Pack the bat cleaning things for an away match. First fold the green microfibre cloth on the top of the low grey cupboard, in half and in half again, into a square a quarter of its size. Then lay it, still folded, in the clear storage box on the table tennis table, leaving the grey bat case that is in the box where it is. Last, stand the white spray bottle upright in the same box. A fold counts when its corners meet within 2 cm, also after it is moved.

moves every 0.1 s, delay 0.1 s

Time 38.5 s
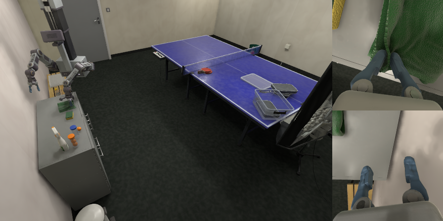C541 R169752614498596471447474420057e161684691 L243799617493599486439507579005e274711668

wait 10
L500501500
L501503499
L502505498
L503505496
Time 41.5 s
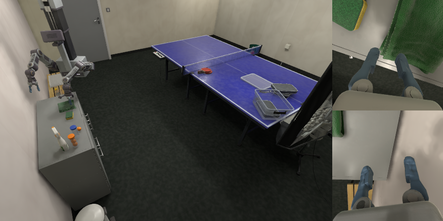C541 R169752614498596471447474420057e161684691 L246789613493599486439507579030e275707670

R502490501500503492500 L499501502500491502500
R503483502500505487500 L498502503501487503500
R503479503499506483500 L498503504501484504500
R504478504499507480500 L498503505501482504500
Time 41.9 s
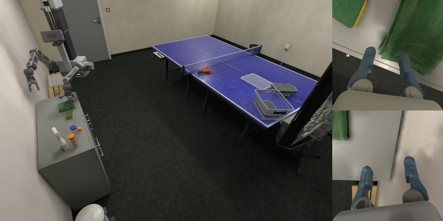C541 R170749614505595470442479421057e159684692 L246790613492599486432505573047e276708669

R505479504498507478500 L498503505500481505500
R505483504498507478500 L498503505500481505500
R504486503497507479500 L498503505500481505500
R503491503498506483500 L499503505500481505500
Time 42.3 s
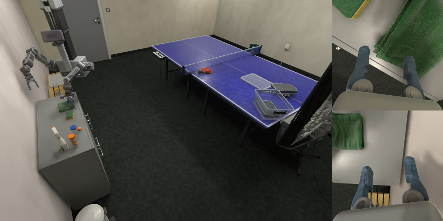C541 R171743615523592467433491427057e148683695 L245791615490598484419501558062e279708669

R503494502498504487500 L498503505501481505500
R502496501499502492500 L498503505501481505500
L498503505501481505500
L498503505500481505500
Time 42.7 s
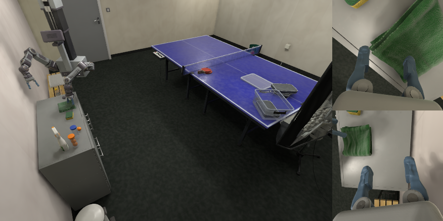C541 R172741616534587464429499430057e141685698 L245792616489598483409497540062e281709669

R500500500500500499500 L499503505500481504500
L498503505500482505500
L498503505501481505500
L498503505501481505500
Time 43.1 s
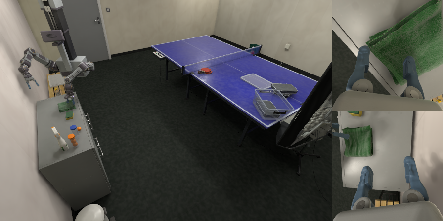C541 R172741616535587464429500430057e140685698 L244793618487597480403492521062e284710669

L498503505501481505500
L498503505500481505500e509506499
L498503505500481505500e509506499
L499503505500481504500e508506499
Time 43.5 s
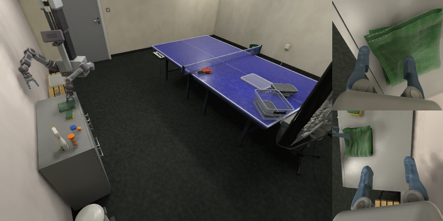C541 R172741616535587464429500430057e140685698 L244794620487597478401486501062e286711669

L499503505500481504500
L499504505501481505500
L498504505501482505500
L498503505501482505500
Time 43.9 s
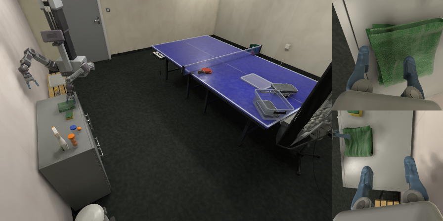C541 R172741616535587464429500430057e140685698 L243795621487596476404482480062e289713669

L498503505500481505500
L498503505500481505500
L498505505500482505500
L499512504500484504500
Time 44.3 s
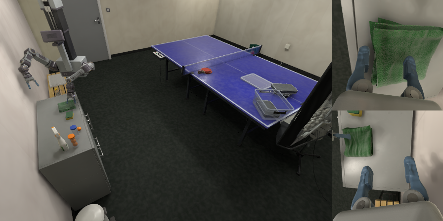C541 R172741616535587464429500430057e140685698 L243796623487595473411477461062e290714668

L499521503500488503500
L500525502
L499525501500496501490
L497518499
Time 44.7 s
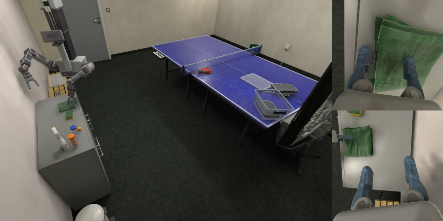C541 R172741616535587464429500430057e140685698 L242801624487595472417474450062e290717667

L495512498500499500481
L494507497500500500500
L492507495500500501472
L488507493
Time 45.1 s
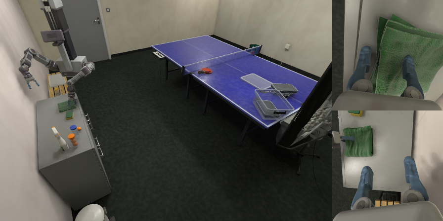C541 R173741616535587465429500430057e140685698 L243804624489596473417476449055e288719666

L485507491498501503471
L482507489
R497499499 L496500498500500500490
L503499503501500499490
